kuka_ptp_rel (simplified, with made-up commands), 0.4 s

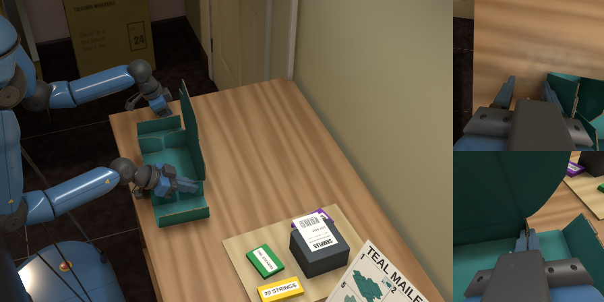R joints -11 -19 107 -31 -36 38, 495 -200 53, 84 -14 -53, -17 -99 0, 6. L joints -9 7 93 0 -80 -2, 551 145 28, 34 -5 -94, -18 -98 -1, 55. Torso joints 711. Base. Camera 105 -1341 1331, 29 66 -69, 91 -42 -2

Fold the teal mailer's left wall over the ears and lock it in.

R: PTP_REL {A1 0.12, A2 0.07, A3 -0.08, A4 0.19, A5 0.04, A6 -0.19}
R: GRIP(4.8)
L: PTP_REL {A1 6.84, A2 -4.45, A3 5.18, A4 22.57, A5 5.37, A6 -2.05}
L: GRIP(56.2)
